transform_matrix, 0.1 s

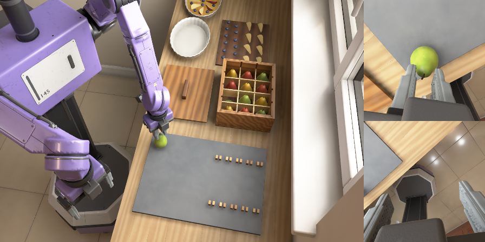R 552 -207 400, 0 0 -100, 0 -100 0, 94. L 409 158 91, 0 0 -100, -25 -97 0, 24. Base. Camera 933 -307 1205, -37 42 -83, 75 66 -1
right matrix: 1.000 0.000 0.000 0.552 0.000 -1.000 0.000 -0.207 0.000 0.000 -1.000 0.400; gripper: 0.094
left matrix: 0.969 -0.248 0.000 0.409 -0.248 -0.969 0.000 0.158 0.000 0.000 -1.000 0.091; gripper: 0.024
base: 0.000 0.000 0.000

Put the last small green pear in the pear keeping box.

right matrix: 1.000 0.000 0.000 0.553 0.000 -1.000 0.000 -0.207 0.000 0.000 -1.000 0.400
left matrix: 0.969 -0.247 0.000 0.409 -0.247 -0.969 0.000 0.159 0.000 0.000 -1.000 0.091; gripper: 0.009
